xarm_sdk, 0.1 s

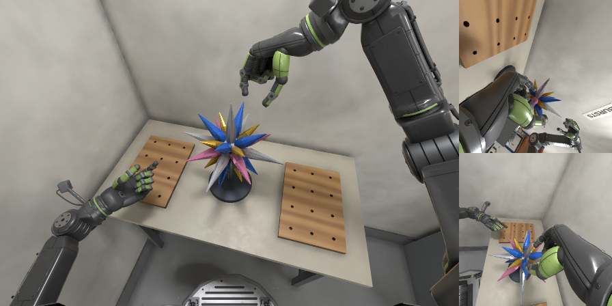R 460 -54 1149, -27 24 -93, 65 76 1, 23, tips 15 20 124, 15 73 125, 6 43 73, -10 41 63, -22 40 57. L 416 230 948, 35 -72 60, -64 28 71, 40, tips 15 -9 124, 15 -84 125, 7 -43 74, -10 -40 66, -22 -39 59. Base. Head 0 52. Camera 98 2 1417, 61 0 -79, 0 -100 0
right.set_servo_cartesian([460.1, -53.8, 1149.4, 179.5, -21.2, 139.7])
right.set_gripper_position(205)
right.move_thumb(15.4, 20.1, 123.9)
right.move_index(15.3, 73.4, 125.1)
right.move_middle(5.9, 43.2, 72.6)
right.move_ring(-10.4, 41.0, 63.0)
right.move_little(-22.4, 40.0, 56.8)
left.set_servo_cartesian([415.8, 229.9, 947.6, 49.8, -21.5, 43.0])
left.set_gripper_position(353)
left.move_thumb(15.3, -8.8, 123.8)
left.move_index(15.2, -84.0, 125.1)
left.move_middle(6.6, -43.3, 74.3)
left.move_ring(-9.7, -40.1, 65.8)
left.move_little(-21.5, -39.4, 59.0)
base.move(0.0, 0.0, 0.0)
head.move(0.0, 52.0)

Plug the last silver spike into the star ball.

right.set_servo_cartesian([431.9, -107.6, 1154.8, 179.6, -21.4, 139.9])
right.set_gripper_position(355)
right.move_thumb(15.5, 8.9, 123.9)
right.move_index(15.3, 84.2, 125.0)
right.move_middle(6.0, 43.9, 74.0)
right.move_ring(-10.4, 40.8, 64.3)
right.move_little(-21.1, 39.8, 58.3)
left.set_servo_cartesian([415.5, 228.5, 948.0, 50.0, -21.5, 43.0])
left.set_gripper_position(352)
left.move_thumb(15.2, -9.5, 123.7)
left.move_middle(6.2, -42.8, 73.7)
left.move_ring(-9.7, -40.0, 65.8)
left.move_little(-21.3, -39.4, 58.8)
head.move(0.0, 52.1)
